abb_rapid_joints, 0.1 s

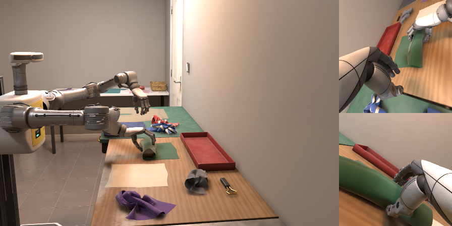R joints 87 38 -82 108 -160 83 -82, 688 -3 44, 53 1 -85, 85 2 53, 57, tips 12 12 134, 25 85 135, 6 85 135, -11 83 132. L joints 66 70 -41 108 94 -72 3, 655 263 174, 0 0 -100, -65 76 0, 31, tips 15 -27 134, 25 -74 135, 7 -74 135, -11 -74 131. Torso joints 554. Base. Camera 622 -1627 571, 11 97 -21, 99 -11 1
T_ROB_R: MoveAbsJ [87.1,37.8,-82.2,108.1,-159.5,82.8,-82.2], vmax, fine, tool0;
T_ROB_R: g_MoveTo 56.9;
T_ROB_R: Set_thumb [12.2,11.5,134.0];
T_ROB_R: Set_index [25.0,84.7,135.1];
T_ROB_R: Set_middle [6.4,84.6,134.9];
T_ROB_R: Set_ring [-11.4,83.2,131.8];
T_ROB_L: MoveAbsJ [66.1,70.3,-40.6,107.7,94.5,-72.1,2.6], vmax, fine, tool0;
T_ROB_L: g_MoveTo 30.8;
T_ROB_L: Set_thumb [14.8,-27.3,133.9];
T_ROB_L: Set_index [25.0,-74.3,135.3];
T_ROB_L: Set_middle [6.6,-74.3,135.4];
T_ROB_L: Set_ring [-11.1,-74.0,131.0];
Set_torso [553.7];
Set_base [0.0,0.0,0.0];

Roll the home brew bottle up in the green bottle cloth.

T_ROB_R: MoveAbsJ [87.0,37.8,-82.2,108.0,-159.5,82.7,-82.1], vmax, fine, tool0;
T_ROB_R: g_MoveTo 41.5;
T_ROB_R: Set_thumb [15.1,46.1,127.1];
T_ROB_R: Set_index [24.0,66.7,132.1];
T_ROB_R: Set_middle [6.3,74.6,133.0];
T_ROB_R: Set_ring [-11.3,77.8,130.8];
T_ROB_L: MoveAbsJ [66.1,70.3,-40.6,107.6,94.5,-72.1,2.5], vmax, fine, tool0;
T_ROB_L: Set_thumb [14.7,-26.9,133.9];
T_ROB_L: Set_index [24.9,-74.1,135.5];
T_ROB_L: Set_middle [6.7,-74.3,135.4];
